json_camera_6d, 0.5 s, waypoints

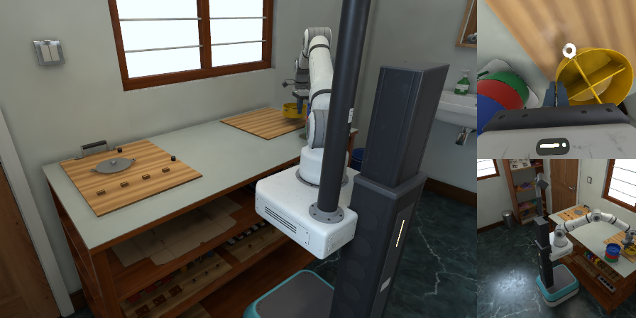R 319 -251 1564, 1 90 43, -19 -42 89, 3. Base. Camera 541, -1 -90 -43
{"arm": {"position": [0.319, -0.251, 1.564], "rotation": [-0.981, 0.096, -0.170, -0.195, -0.422, 0.885], "gripper": 0.003}, "base": [0.000, 0.000, 0.000]}

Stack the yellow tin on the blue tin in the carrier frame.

{"arm": {"position": [0.362, -0.350, 1.395], "rotation": [-0.985, 0.087, -0.151, -0.174, -0.427, 0.887], "gripper": 0.000}, "base": [0.000, 0.000, 0.000]}
